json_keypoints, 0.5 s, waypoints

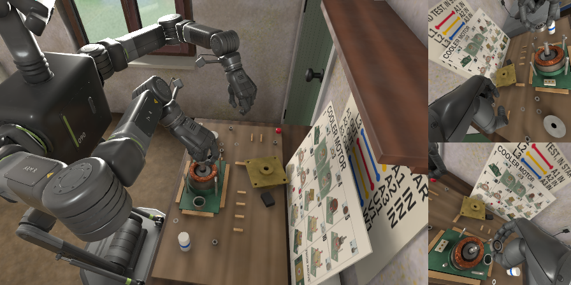R 418 -33 183, 0 -1 -100, 99 -17 0, 24, tips 15 27 124, 25 66 125, 7 66 125, -10 42 56, -22 41 51. L 498 206 165, 0 0 -100, -65 76 0, 11, tips 17 -28 106, 17 -65 108, 6 -43 74, -10 -40 66, -21 -39 59. Base. Camera 546 -530 744, -13 70 -70, 99 15 -3
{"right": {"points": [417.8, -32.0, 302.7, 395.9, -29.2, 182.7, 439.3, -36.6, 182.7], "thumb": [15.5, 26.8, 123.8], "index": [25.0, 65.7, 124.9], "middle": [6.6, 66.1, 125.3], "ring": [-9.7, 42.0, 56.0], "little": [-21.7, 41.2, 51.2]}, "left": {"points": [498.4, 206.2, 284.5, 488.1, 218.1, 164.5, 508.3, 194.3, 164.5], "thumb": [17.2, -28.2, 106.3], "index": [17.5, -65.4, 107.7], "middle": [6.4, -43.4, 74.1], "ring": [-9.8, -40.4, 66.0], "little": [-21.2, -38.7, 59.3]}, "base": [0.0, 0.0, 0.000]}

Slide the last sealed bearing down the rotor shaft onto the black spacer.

{"right": {"points": [408.7, 2.4, 288.7, 393.8, 4.7, 168.8, 422.7, -0.5, 168.7], "thumb": [18.3, 58.0, 111.3], "index": [21.7, 49.5, 119.1], "middle": [5.6, 49.5, 117.6], "ring": [-9.8, 41.8, 56.3], "little": [-20.8, 40.0, 52.7]}, "left": {"points": [499.3, 205.2, 285.1, 488.4, 217.2, 165.1, 509.0, 193.2, 165.0], "thumb": [17.2, -27.7, 106.3], "index": [17.4, -65.7, 107.6], "middle": [6.4, -43.4, 73.6], "ring": [-9.9, -40.4, 65.7], "little": [-20.9, -38.6, 59.2]}, "base": [-0.2, 0.1, 0.000]}
